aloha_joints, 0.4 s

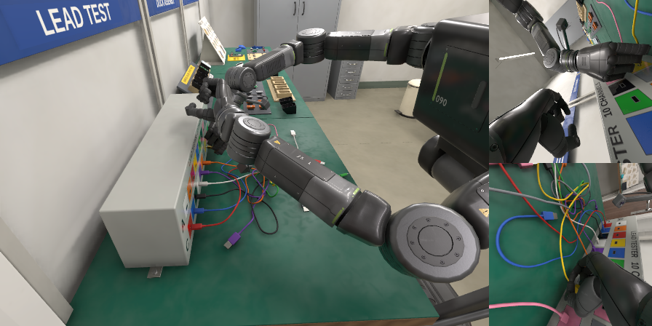R joints 92 37 -96 77 96 -43 -67, 645 -162 25, 51 -17 -84, 0 98 -20, 0, tips 17 41 106, 19 52 108, 7 45 63, -10 44 56, -22 42 51. L joints 66 16 -54 73 -48 20 25, 677 -81 214, 89 -45 2, 45 87 -22, 10, tips 17 -29 106, 17 -65 108, 6 -43 75, -10 -40 66, -21 -39 60. Torso joints 220. Base. Camera 569 512 431, -2 -83 -56, -100 4 -2
[1.152, 0.273, -0.950, 1.279, -0.845, 0.345, 0.440, 0.10, 0.017, -0.029, 0.106, 0.017, -0.065, 0.108, 0.006, -0.043, 0.075, -0.010, -0.040, 0.066, -0.021, -0.039, 0.060, 1.600, 0.647, -1.680, 1.337, 1.669, -0.754, -1.171, 0.00, 0.017, 0.041, 0.106, 0.019, 0.052, 0.108, 0.007, 0.045, 0.063, -0.010, 0.044, 0.056, -0.022, 0.042, 0.051, 0.220, 0.000, 0.000, 0.000]

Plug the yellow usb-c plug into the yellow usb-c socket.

[1.152, 0.274, -0.951, 1.280, -0.845, 0.345, 0.440, 0.10, 0.017, -0.029, 0.106, 0.017, -0.065, 0.108, 0.006, -0.043, 0.075, -0.010, -0.040, 0.066, -0.021, -0.039, 0.060, 1.618, 0.679, -1.708, 1.393, 1.634, -0.698, -1.152, 0.00, 0.023, 0.067, 0.084, 0.026, 0.026, 0.084, 0.007, 0.045, 0.063, -0.010, 0.044, 0.055, -0.022, 0.042, 0.050, 0.221, 0.000, 0.000, 0.000]
